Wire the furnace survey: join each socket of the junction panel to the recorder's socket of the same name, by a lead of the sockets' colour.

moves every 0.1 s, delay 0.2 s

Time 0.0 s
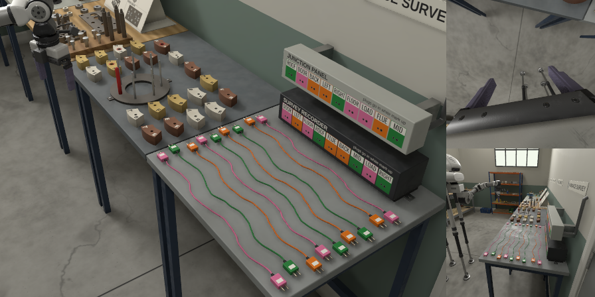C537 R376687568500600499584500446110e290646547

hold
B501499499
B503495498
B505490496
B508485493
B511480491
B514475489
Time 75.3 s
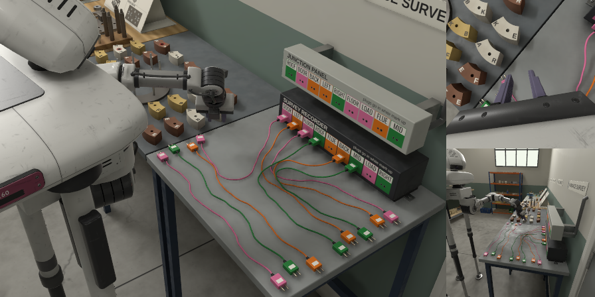C537 R493720568503587550600500495033e403663530

R482520496500487501500
R491515498500492501500
R497508499500496500500
hold
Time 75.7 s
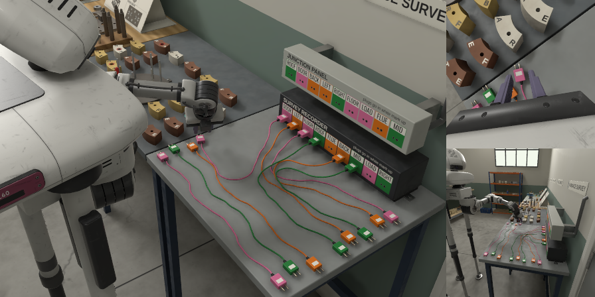C537 R483728565491586550598500518033e398667529

hold
hold
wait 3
R500507502e503501501
R500514504499499500500e504504502
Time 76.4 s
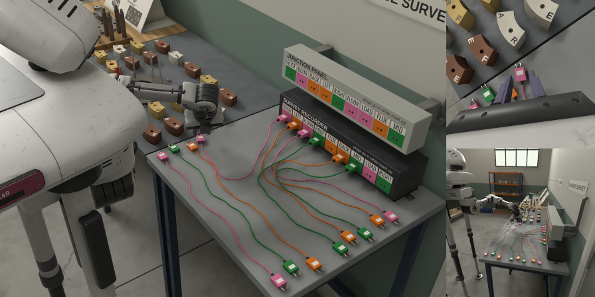C537 R483729565490586549598500520033e399669529

R500518503e501507501
R499517502
R500510501
hold
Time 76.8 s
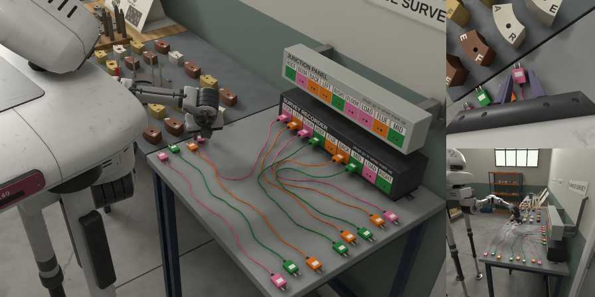C537 R483736566490587548598500521033e400671529

hold
R500500500500500500467
hold
hold
hold
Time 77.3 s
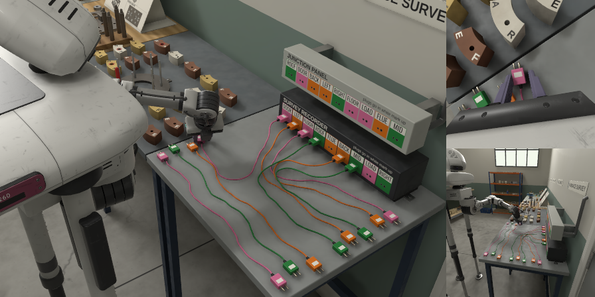C537 R483737566490587549598500521033e400672529

hold
hold
R500494500
R501486500500501500500
R507476499500506500500
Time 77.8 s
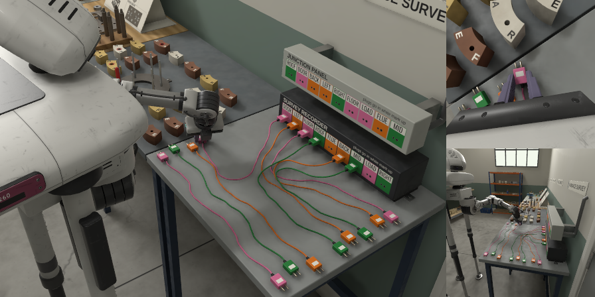C537 R483737566490587549598500521024e400672529

R515468500500511500500
R524467500500515500500e507481501
R530469500500518500500
R532470499500519500500
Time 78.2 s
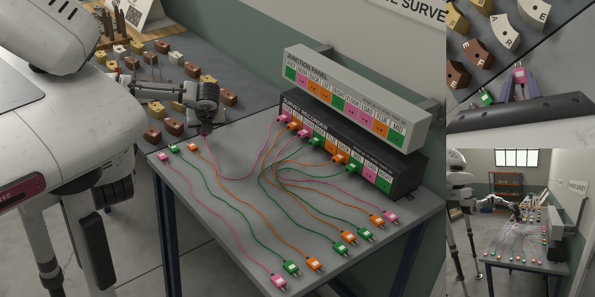C537 R487726566495587549600500510024e401666529

R533471499500519500500
R534472500500518500500
R535472500500518500500e516489504
R536473500500519500500e517490504
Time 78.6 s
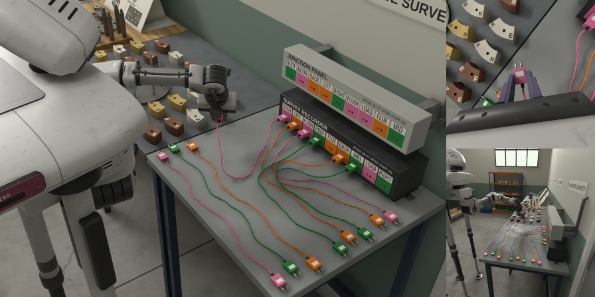C537 R499715566507587549599500486024e405662530

R536474500500519500500e518491504
R536476500500518499500
R537477500500518499500
R538479501500518500500
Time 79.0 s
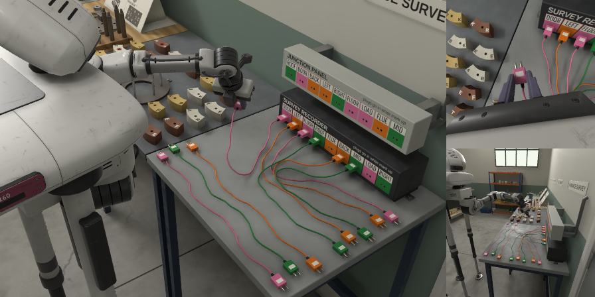C537 R514703565520587545591500459024e412658532

R539480503500519500500
R540483505501519500500e528498504
R540486506501518499500
R539490507500517499500
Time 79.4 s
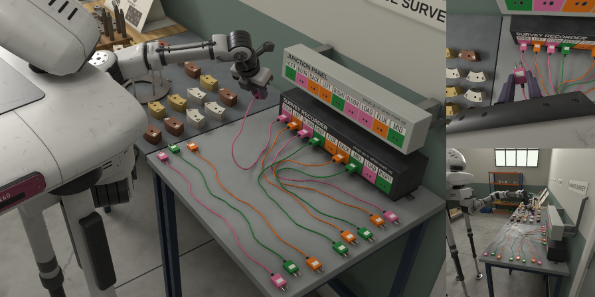C537 R532693566533587536575500433024e426657534

R535494509500516500500
R526498510500510500500
R517500509500504500500
R508500505
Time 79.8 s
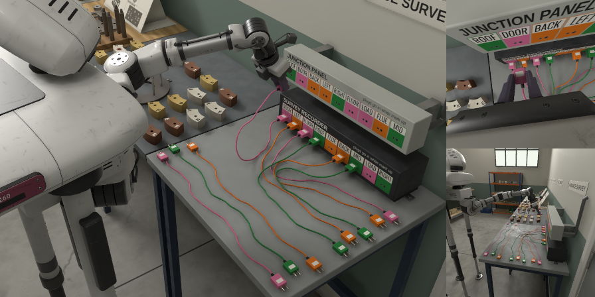C537 R548689569541587527556500417024e439659535

hold
hold
hold
hold
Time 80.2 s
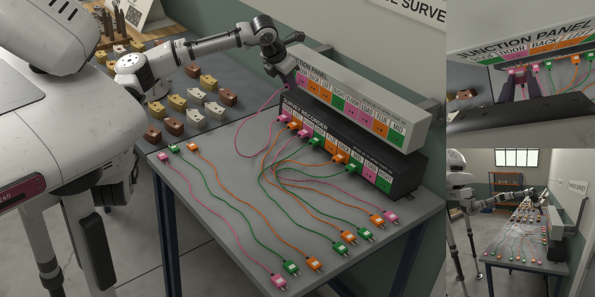C537 R551689571541587527555499417024e441659535

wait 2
R502499502
R504498504
R507499505e507496499
R508500505
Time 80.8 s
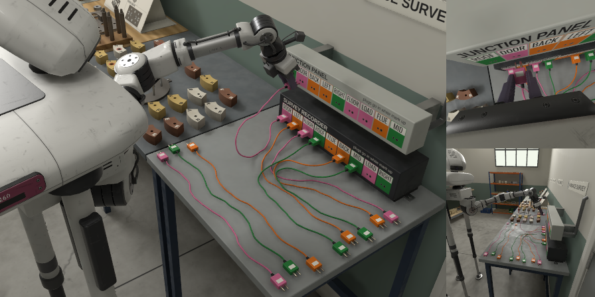C537 R552689571541587527555499417024e442659535

R509500506501500499500
R509501507
R509501506
R509501506501500499500
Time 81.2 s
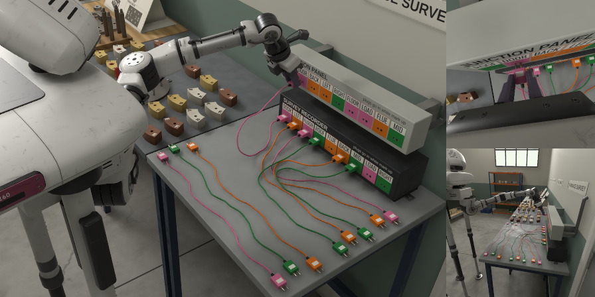C537 R555689573541587527555500417024e445659535

R510502507
R510502507502500497500
R508502506
R507502505
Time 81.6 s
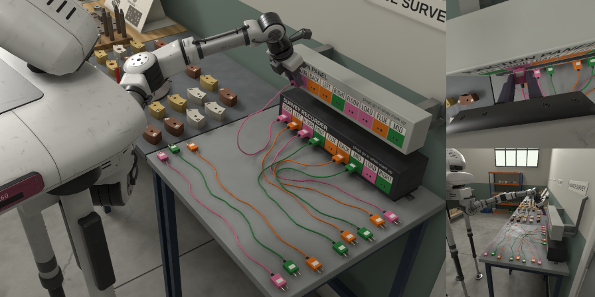C537 R557689574541587527555500416024e448659535

R503501502500500499500
R499500500
R499500499
R499499499500500500500
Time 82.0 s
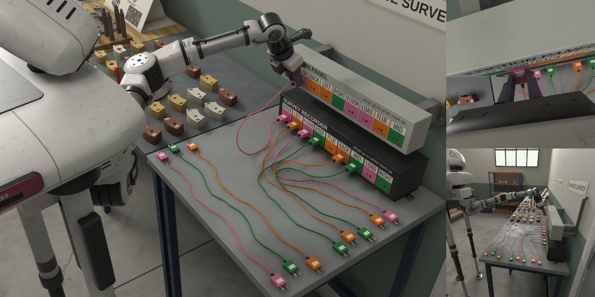C537 R557689574541587527555500417024e448659535

hold
hold
R499499499500500500514
hold
